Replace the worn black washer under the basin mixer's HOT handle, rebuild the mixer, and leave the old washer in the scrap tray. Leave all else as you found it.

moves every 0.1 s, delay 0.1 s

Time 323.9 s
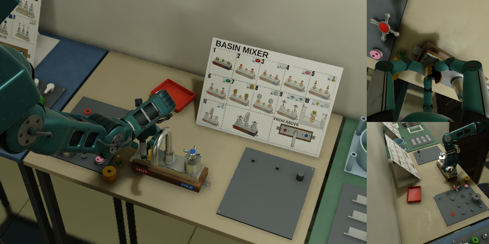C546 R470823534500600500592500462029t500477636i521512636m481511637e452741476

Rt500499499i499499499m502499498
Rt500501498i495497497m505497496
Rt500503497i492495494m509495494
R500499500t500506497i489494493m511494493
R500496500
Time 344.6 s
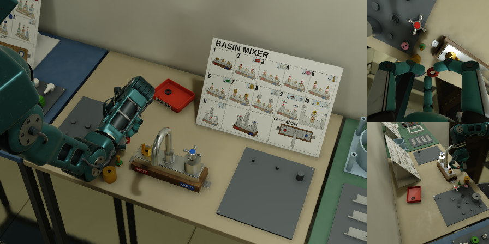C546 R455807531500600500592500462023t500484632i519511637m481511636e441751465

R512496502
R517495502
R518497502
R519499503
R518502504
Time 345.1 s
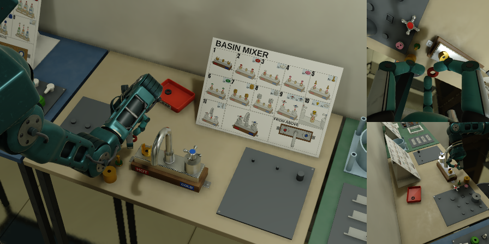C546 R461806531500600500592500462023t500484632i519511637m481511636e445748468

R514507503
R510512501
R505514500
R501513500
R500508500
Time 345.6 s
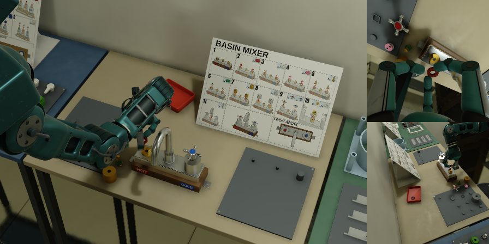C546 R468810533500600500592500462023t500484632i519511637m481511636e449745471

R500503500
hold
hold
hold
R503505503
R506510505
